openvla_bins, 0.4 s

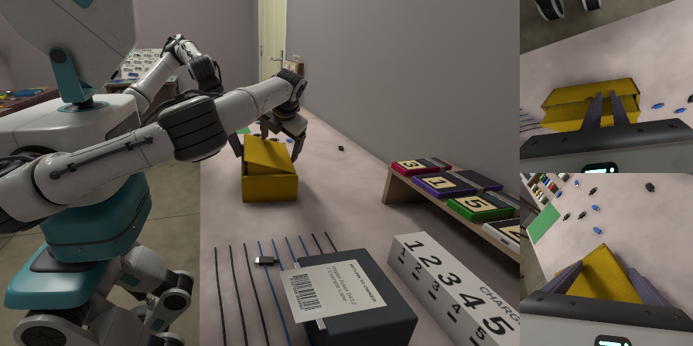R 61 -83 841, -1 46 89, 74 61 -30, 112. L -66 -70 833, 35 82 44, -5 -46 89, 20. Camera 405, -1 -89 -46

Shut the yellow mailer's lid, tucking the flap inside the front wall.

128 128 128 128 128 128 223 120 104 129 128 128 131 40
